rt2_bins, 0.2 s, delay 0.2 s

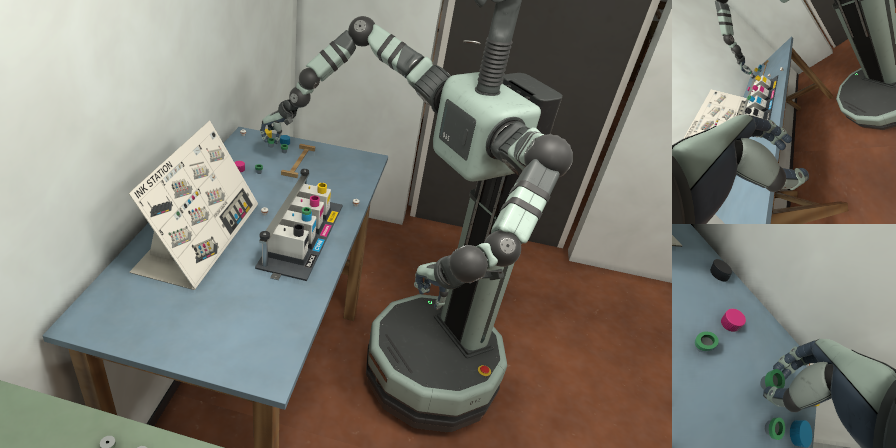R 484 -542 903, 1 0 -100, 71 -70 0, 21, tips 13 22 104, 20 55 105, 5 55 105, -8 35 48. L 454 427 1012, 0 0 -100, 0 100 0, 39, tips 13 -14 105, 20 -65 105, 5 -65 105, -8 -34 56. Base. Camera 1070 1144 1864, -37 -72 -59, -91 41 7

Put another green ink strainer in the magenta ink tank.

0 129 159 151 128 128 128 235 128 131 127 128 127 127 128 126 128 128 128 128 128 128 128 128 128 128 134 128 128 128 128 128 128 128 128 128 128 128 128 128 128 128
